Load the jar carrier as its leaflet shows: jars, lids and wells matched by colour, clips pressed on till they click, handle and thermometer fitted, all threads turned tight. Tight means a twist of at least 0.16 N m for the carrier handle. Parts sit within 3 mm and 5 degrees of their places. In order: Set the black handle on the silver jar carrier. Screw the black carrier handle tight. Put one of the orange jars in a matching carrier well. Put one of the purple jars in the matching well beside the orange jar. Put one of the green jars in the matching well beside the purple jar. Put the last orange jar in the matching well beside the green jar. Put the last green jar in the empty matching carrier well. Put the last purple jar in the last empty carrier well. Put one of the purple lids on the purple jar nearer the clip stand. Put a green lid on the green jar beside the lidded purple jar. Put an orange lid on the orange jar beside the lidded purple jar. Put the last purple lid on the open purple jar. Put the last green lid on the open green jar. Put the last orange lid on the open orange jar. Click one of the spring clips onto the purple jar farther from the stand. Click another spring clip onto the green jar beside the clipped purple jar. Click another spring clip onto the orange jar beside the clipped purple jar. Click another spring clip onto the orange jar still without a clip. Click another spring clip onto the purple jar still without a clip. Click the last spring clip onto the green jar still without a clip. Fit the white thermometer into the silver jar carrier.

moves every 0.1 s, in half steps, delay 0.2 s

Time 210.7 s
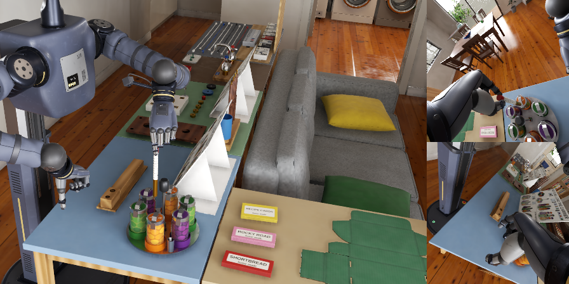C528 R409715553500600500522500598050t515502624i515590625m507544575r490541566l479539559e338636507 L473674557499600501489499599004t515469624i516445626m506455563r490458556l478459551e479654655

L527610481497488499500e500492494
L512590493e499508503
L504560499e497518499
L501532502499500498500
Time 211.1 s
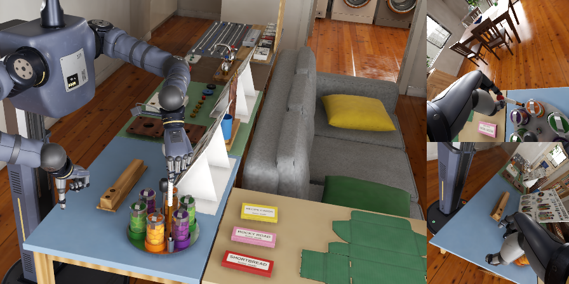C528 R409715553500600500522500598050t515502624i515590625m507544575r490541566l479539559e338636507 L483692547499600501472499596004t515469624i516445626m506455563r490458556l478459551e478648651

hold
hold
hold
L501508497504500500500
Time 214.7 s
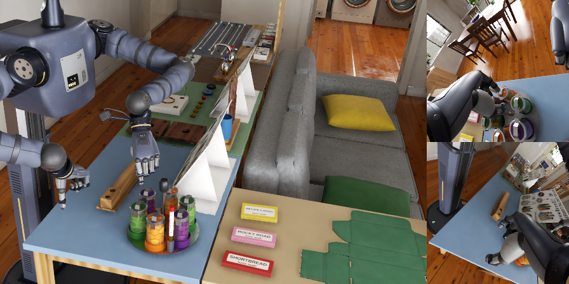C528 R409715553500600500522500598050t515502624i515590625m507544575r490541566l479539559e338636507 L453702568501600501471500596018t515476625i515431626m506456574r490459565l478461559e483654665

L437500546e498508501
L462502528e499500498
L483500511501500502500
L494500502
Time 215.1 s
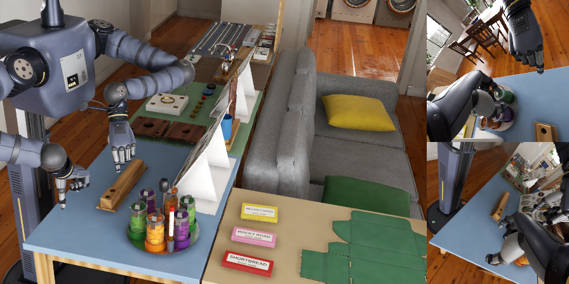C528 R409715553500600500522500598050t515502624i515590625m507544575r490541566l479539559e338636507 L438702579501600500471501596018t515476625i515431626m506456574r490460566l478461559e483656666

hold
hold
hold
hold
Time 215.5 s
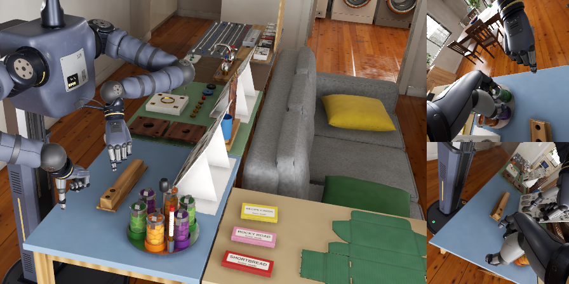C528 R409715553500600500522500598050t515502624i515590625m507544575r490541566l479539559e338636507 L436702581500600500471500596018t515476625i515431626m506456574r490460566l478461559e483656666

hold
hold
hold
hold
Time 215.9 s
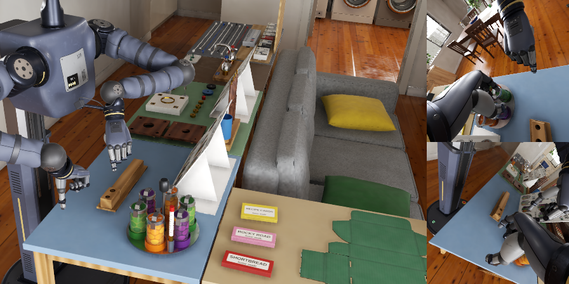C528 R409715553500600500522500598050t515502624i515590625m507544575r490541566l479539559e338636507 L436702581500600500471500596018t515476625i515431626m506456574r490460566l478461559e483656666

hold
hold
hold
hold
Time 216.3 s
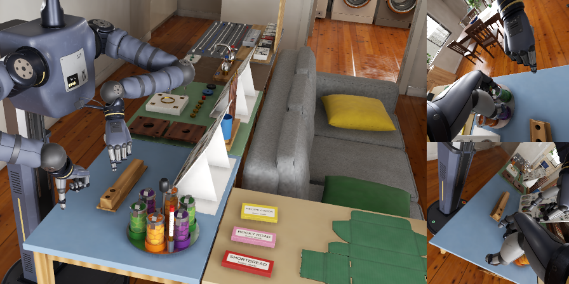C528 R409715553500600500522500598050t515502624i515590625m507544575r490541566l479539559e338636507 L436702581500600500471500596018t515476625i515431626m506456574r490460566l478461559e483656666

done
